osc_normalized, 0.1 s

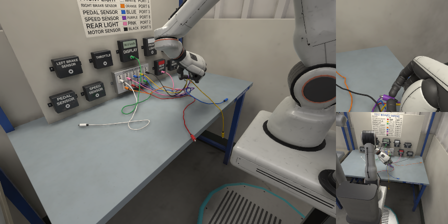R 536 -96 131, 39 -34 -86, -65 -76 1, 0, tips 24 50 155, 26 75 158, 10 64 89, -14 62 80, -32 60 72. Base. Camera 86 584 422, 57 -64 -52, -76 -65 -2

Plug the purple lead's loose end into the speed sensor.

[0.024, 0.073, -0.009, -0.003, 0.000, 0.068, 1.00, 0.000, 0.000, 0.000, 0.000, 0.000, 0.000, 0.000, 0.000, 0.000, 0.000, 0.000, 0.000, 0.000, 0.000, 0.000, 0.000, 0.000, 0.000]
